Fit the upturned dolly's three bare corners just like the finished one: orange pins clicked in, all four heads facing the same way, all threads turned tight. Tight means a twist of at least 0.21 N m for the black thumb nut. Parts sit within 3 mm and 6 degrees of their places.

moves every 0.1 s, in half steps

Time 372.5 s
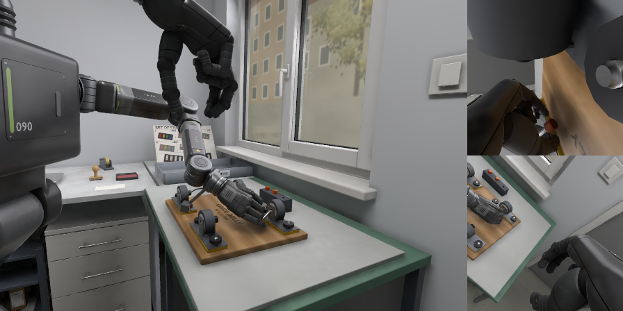C509 R487500337500600500581500558037t515521624i524572625m506573625r490540566l478539559e418438263 L518576416571562533457500590018t515476625i515430625m506456575r490460566l478461560e451499483

hold
hold
hold
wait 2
Le487522509
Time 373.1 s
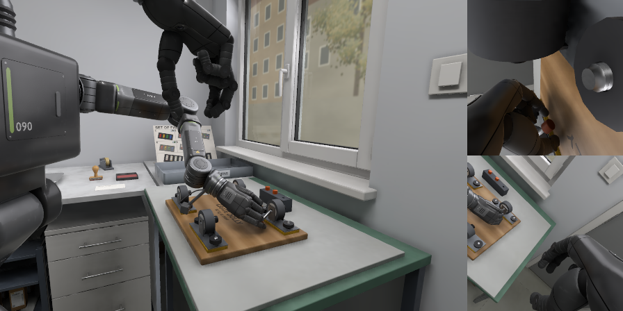C509 R487500337500600500581500558037t515521624i524572625m506573625r490540566l478539559e418438263 L518576416571562533457500590018t515476625i515430625m506456575r490460566l478461560e452500482

Le475544517
Le467554520
Le469554516
Le468554512
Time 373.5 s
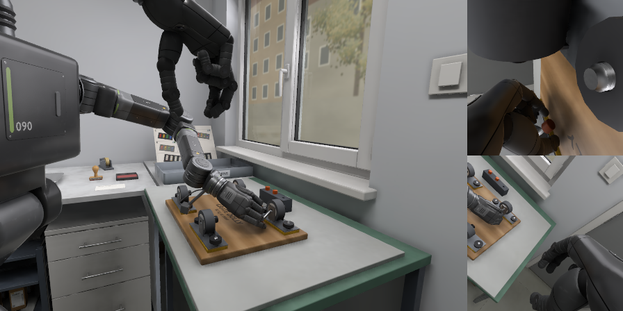C509 R486500337500600500581500558037t515521624i524572625m506573625r490540566l478539559e418438263 L518576416571562534457500590018t515476625i515430625m506456575r490460566l478461560e446509486

Le468554509
Le467554505
Le467554502
Le467552499
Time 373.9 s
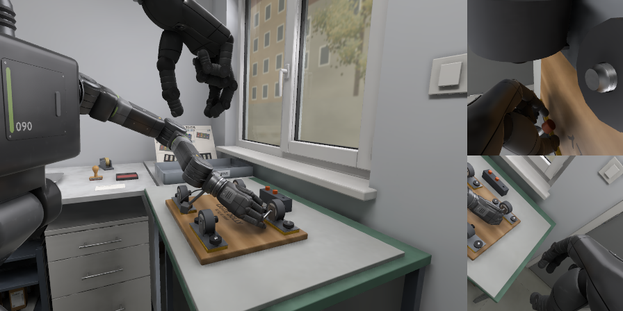C509 R487500337500600500581500558037t515521624i524572625m506573625r490540566l478539559e418438263 L518576416571562534457500590018t515476625i515430625m506456575r490460566l478461560e439520488

Le468552496
Le467552492
Le465552488
Le467552483
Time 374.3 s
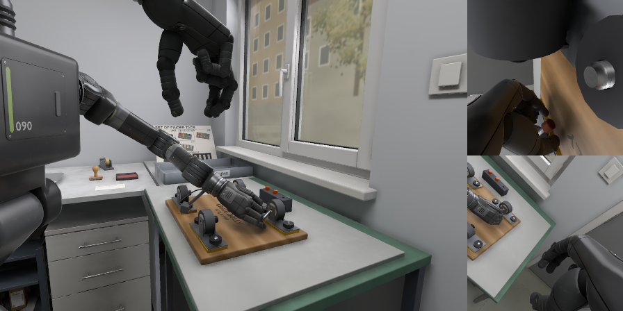C509 R487500337500600500581500558037t515521624i524572625m506573625r490540566l478539559e418438263 L518576416571562534457500590018t515476625i515430625m506456575r490460566l478461560e432531486

Lt500496500i500502500e469552482
Lt500494500i500505500
Lt500494500
Lt500495500i500505500
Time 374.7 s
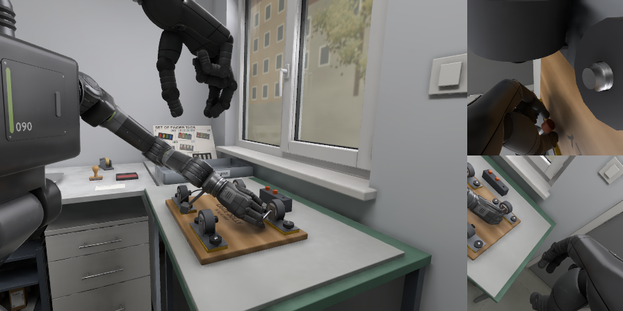C509 R486500337500600500581500558037t515521624i524572625m506573625r490540566l478539559e418438263 L518576416571562534457500590011t515471625i515435625m506456575r490460566l478461560e428537484

L500498500t500495500i500505500
Lt500495500i500505500
Lt500495500i500505500
Lt500496499i500505499
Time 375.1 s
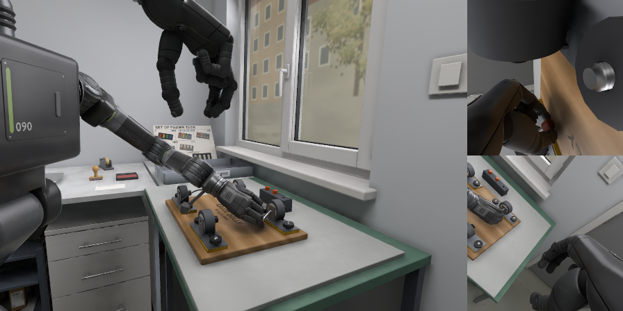C509 R486500337500600500581500558037t515521624i524572625m506573625r490540566l478539559e418438263 L518576416571562533457500590005t515467625i515438626m506456575r490460566l478461560e428537484

Lt501487495i502514495m500500497r500500497l501500498
Lt502478491i504522490
Lt503475489i505524489m500500497r500500497l501500497
Lt503474490m500500497r500500497l501500497
